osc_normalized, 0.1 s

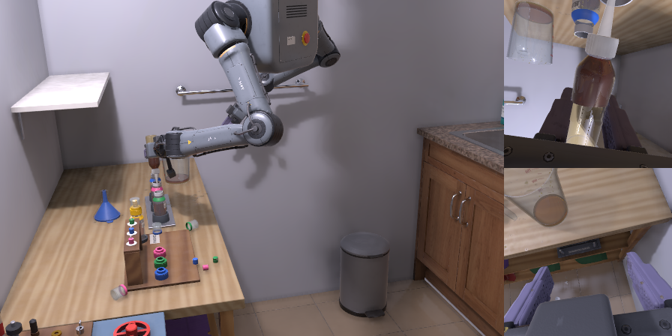R 404 -240 173, 48 43 -77, 67 -74 0, 94. L 368 228 208, 82 -44 -35, 49 87 6, 38. Base. Camera -899 1491 717, 53 -79 -31, -84 -55 -3

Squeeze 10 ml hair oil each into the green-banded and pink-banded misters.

[0.000, 0.000, 0.000, 0.000, 0.000, 0.000, -1.00, 0.000, 0.000, 0.000, 0.000, 0.000, 0.000, 0.41, 0.000, 0.000, 0.000]
